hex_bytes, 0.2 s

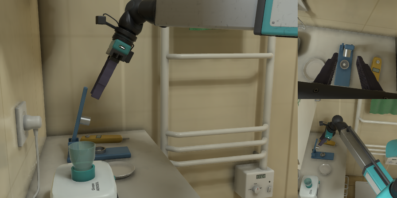R -157 130 855, -46 88 -10, -22 0 98, 48. Camera 331, 0 17 99, 100 0 0

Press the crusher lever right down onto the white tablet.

8E1805885800800800A08
